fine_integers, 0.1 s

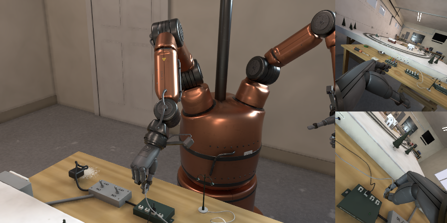R 573 -451 852, 13 -6 -99, 63 -76 13, 0, tips 10 32 104, 14 46 106, 5 38 53, -8 36 47. L 524 114 936, 5 -94 -35, -100 -4 -3, 81, tips 13 10 103, 18 -89 104, 3 -89 105, -11 -90 102. Camera 1307 -566 1358, -91 22 -36, 23 97 0
57324,-45124,85173,28554,10365,1480,0,1045,3192,10415,1352,4559,10610,538,3809,5295,-829,3564,4706,52388,11403,93559,14965,-14595,10669,8060,1260,1026,10333,1775,-8897,10428,332,-8946,10526,-1057,-9014,10208

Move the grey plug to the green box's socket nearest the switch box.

56171,-46296,83334,28469,10061,1603,0,1386,4700,9856,1721,2702,9827,538,3811,5286,-827,3567,4698,52398,11408,93556,14968,-14602,10669,8060,1259,1026,10333,1776,-8897,10428,332,-8946,10526,-1057,-9014,10208
